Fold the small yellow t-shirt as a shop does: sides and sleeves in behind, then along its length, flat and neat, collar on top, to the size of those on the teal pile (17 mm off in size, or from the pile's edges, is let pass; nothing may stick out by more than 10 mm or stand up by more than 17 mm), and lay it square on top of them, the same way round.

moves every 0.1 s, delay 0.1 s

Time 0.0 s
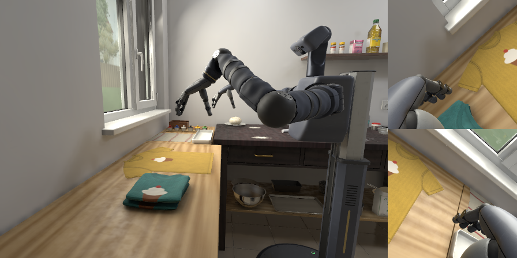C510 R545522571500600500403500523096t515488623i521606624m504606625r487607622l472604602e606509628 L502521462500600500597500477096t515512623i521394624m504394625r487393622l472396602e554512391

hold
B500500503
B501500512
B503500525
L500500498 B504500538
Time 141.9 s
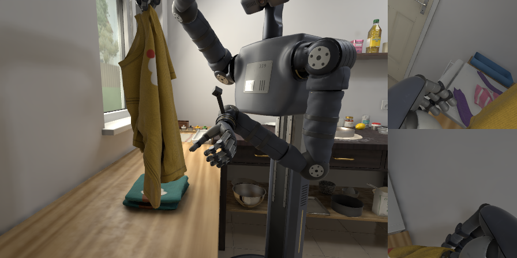C510 R476454380472596507417479449000t515540625i521553626m502548626r487547622l472549609e493426467 L506538385424543451446500584054t515488624i521419626m504419626r488418621l472417609e597559419

L499501499t500504500i500496500m500496500r500496500l500495500
L497501499
L494502497l500497500
L491504495
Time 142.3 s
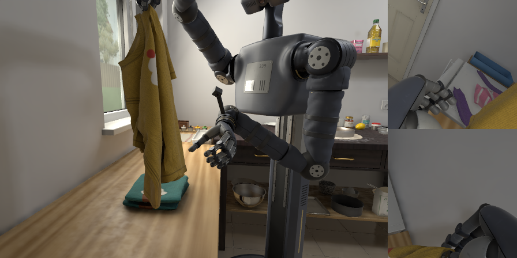C510 R476454380472596507417479449000t515540625i521553626m502548626r487547622l472549609e493426467 L506538385424543451446500584060t515491624i521416626m504415626r487415621l472412609e596559419

L488506493
L486508492
L484508492
L484507492
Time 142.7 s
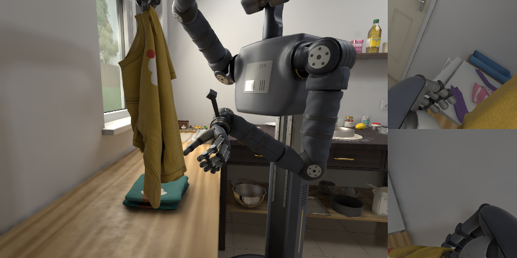C510 R476454380472596507417479449000t515540625i521553626m502548626r487547622l472549609e493426467 L500541382424543451446501584061t515491624i521415626m504415625r487415621l472412609e592559417

L487506493
L490505495
L494504497e495499491
L496501498e496499488
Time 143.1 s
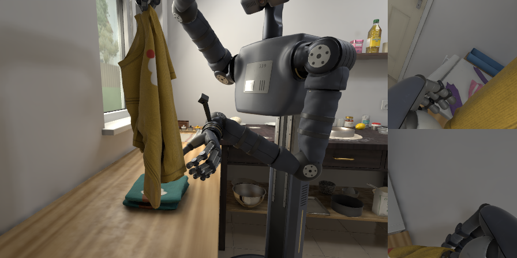C510 R476454380472596507417479449000t515540625i521553626m502548626r487547622l472549609e493426467 L495544379424543451446500584061t515491624i521415626m504415625r487415621l472412609e589559415

R500500500 Le498500492
hold
L500500500
hold
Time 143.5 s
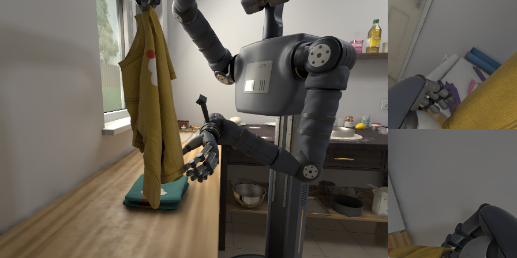C510 R476454380472596507417479449000t515540625i521553626m502548626r487547622l472549609e493426467 L494544378424543451446500584061t515491624i521415626m504415625r487415621l472412609e588559413

hold
Lt500498500i500501500m500502500r500502500l500503500
Lt500494500i500504500m500505500r500505500l500506500
Lm500505500r500505500
Lt500495500i500505500m500505500r500505500l500505500
Lt500496500i500505500m500505500r500505500l500506500
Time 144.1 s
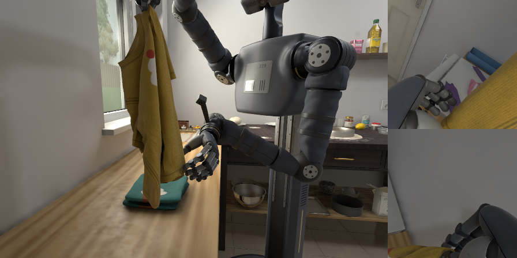C510 R476454380472596507417479449000t515540625i521553626m502548626r487547622l472549609e493426467 L494544378424543451446500584051t515486624i521419626m504420626r488420621l472418609e588559413

Lt500496500i500505500m500505500r500505500l500506500
Lt500496500i500505500m500505500r500505500l500506500
Lt500496500i500506500m500505500r500505500l500506500
Lt500496500i500506500m500505500r500504500l500506500
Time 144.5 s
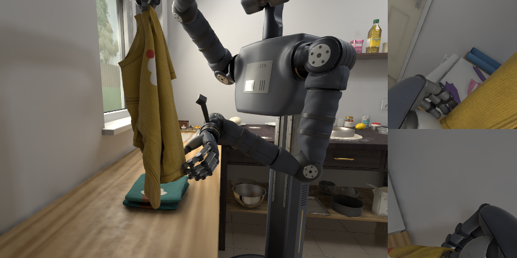C510 R476454380472596507417479449000t515540625i521553626m502548626r487547622l472549609e493426467 L494544378424543451446500584040t515481624i521426626m504426626r488426621l472426609e588559413

Lt500496500i500506500m500505500r500504500l500505500
Lt500496500i500506500m500506500r500504500l500505500
Lt500496500i500506500m500506500r500504500l500505500
Lt500495500i500506500m500506500r500504500l500505500
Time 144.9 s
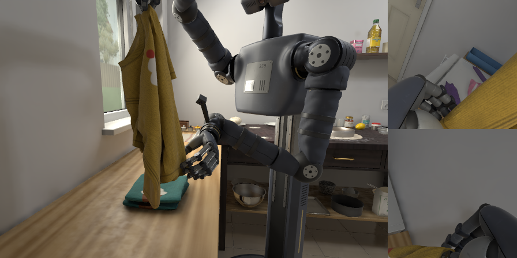C510 R476454380472596507417479449000t515540625i521553626m502548626r487547622l472549609e493426467 L494544378424543451446500584028t515477624i521434626m504434626r488431621l472433609e588559413

Lt500495500i500506500m500506500r500504500l500505500
Lt500495500i500506500m500506500r500504500l500505500
Lt500495500i500507500m500506500r500504500l500505500
Lt500495500i500507500m500506500r500504500l501505500
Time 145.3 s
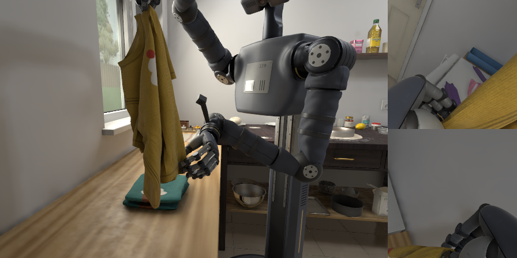C510 R476454380472596507417479449000t515540625i521553626m502548626r487547622l472549609e493426467 L494544378424543451446500584014t515471625i521441626m504441626r488436621l472439609e588559413

Lt500495500i500507500m500506500r500504500l501505500
Lt500495500i500507499m500506500r500504500l500505500
Lt500495500i500507499m500506500r500504500l500505500
Lt500494500i500506499m500506500r500504500l500505500
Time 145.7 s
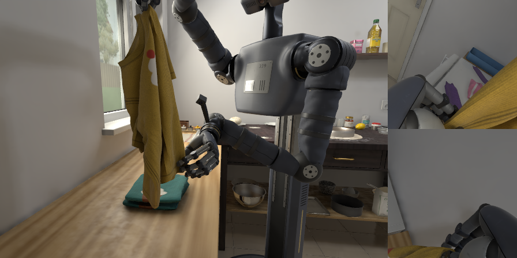C510 R476454380472596507417479449000t515540625i521553626m502548626r487547622l472549609e493426467 L494544378424543451446500584002t515466625i521449626m504448626r488441621l472446609e588559413

Lt500493499m500506499r500504500l500505500
Lt500495499m500503499r500506500
Lt502480493i499511496m501507496r500509500
Lt503467485i497519492m501511494
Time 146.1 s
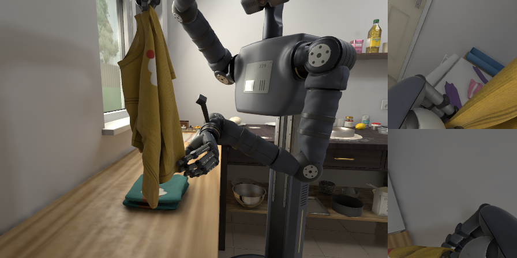C510 R476454380472596507417479449000t515540625i521553626m502548626r487547622l472549609e493426467 L494544378424543451446500584001t515465625i522449626m504449627r487448622l472451609e588559413

Lt505460479i497523489m501513492r500505500
Lt505460479i496522489m501513492
hold
Lt505461479m500512493
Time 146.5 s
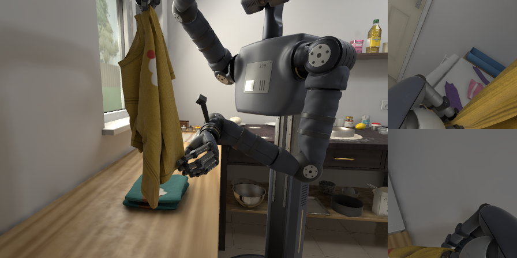C510 R476454380472596507417479449000t515540625i521553626m502548626r487547622l472549609e493426467 L494544378424543451446500584000t515463625i521450625m505451626r487453622l472451609e588559413

hold
hold
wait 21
R500499501
R499499503 L500499500499500499500
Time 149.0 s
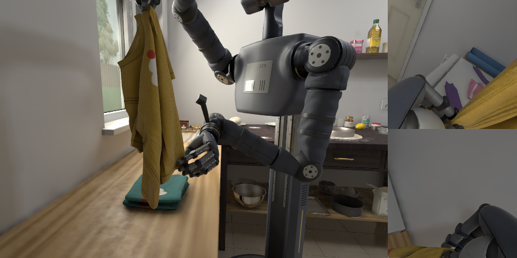C510 R476454380472596507417479449000t515540625i521553626m502548626r487547622l472549609e493426467 L494544378424543451446500584000t515463625i521450626m505451626r487453622l472451609e588559413

R497498505 L500497501498501499500
R495497507e498496508 L499496501498501498500
R494496510 L499495500498501498500
R493495512 L499493500498501497500
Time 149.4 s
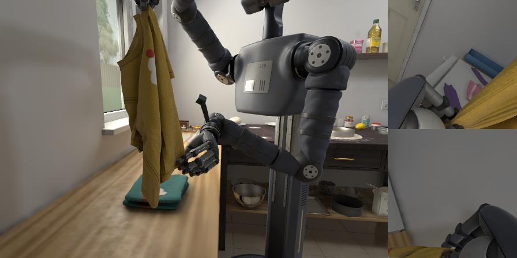C510 R474453382472596507417479449000t515540625i521553626m502548626r487547622l472549609e492424471 L494543379424543451447504585000t515463625i521450626m505451626r487453622l472451609e587559412

R491495514 L499492500497502496500
R489495516 L499491500496502496500
R488495519499500501500 L499490500495502495500
R487495521 L498489500495503495500
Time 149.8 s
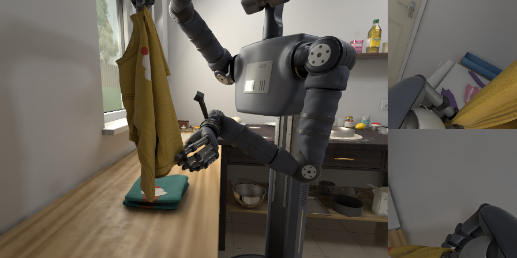C510 R470451388471596507417479449000t515540625i521553626m502548626r487547622l472549609e488424477 L493539378425545451450511586000t515463625i521450626m505451626r487453622l472451609e586558411

R485495524 L498487500495504494500
R484495526e489497526 L498486500494504493500
R484496527500500501500e490497528 L497485500494503493500
R484497527e490499528 L497484500493503493500
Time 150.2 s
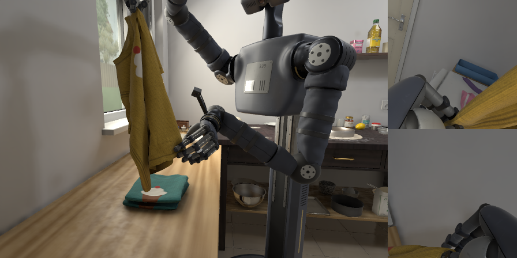C510 R464449399470595506417477449000t515540625i521553626m502548626r487547622l472549609e483423489 L493534378427548451456523587000t515463625i521450626m505451626r487453622l472451609e583558408

R484499527500500501500 L498484500493504493500
R484500527 L498484500493504493500
R485501527499500501500 L497485500494504493500
R485502526 L497485500494504493500
